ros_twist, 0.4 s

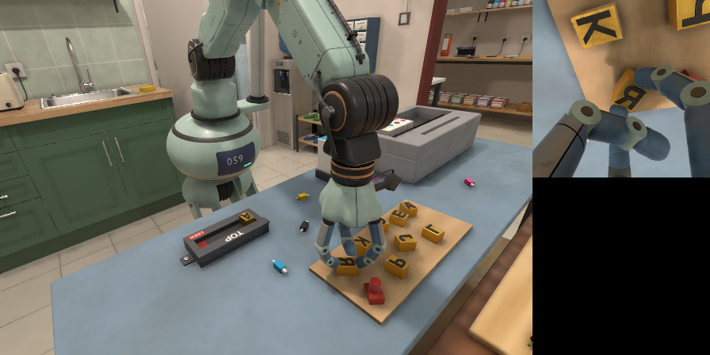R 588 -113 36, 0 1 -100, 76 -65 -1, 33, tips 0 29 102, 21 9 148, -20 8 147. Base. Camera 802 -419 371, -73 52 -45, 61 79 -7

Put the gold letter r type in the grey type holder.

twist: {linear: {x: 0.000, y: 0.000, z: 0.006}, angular: {x: 0.00, y: 0.00, z: 0.00}}
gripper: {position: 0.018}
thumb: {thumb_x: 0.000, thumb_y: 0.000, thumb_z: 0.000}
index: {index_x: -0.008, index_y: 0.004, index_z: -0.005}
middle: {middle_x: 0.003, middle_y: 0.003, middle_z: -0.002}
cmd_vel: {linear: {x: 0.000, y: 0.000}, angular: {z: 0.000}}
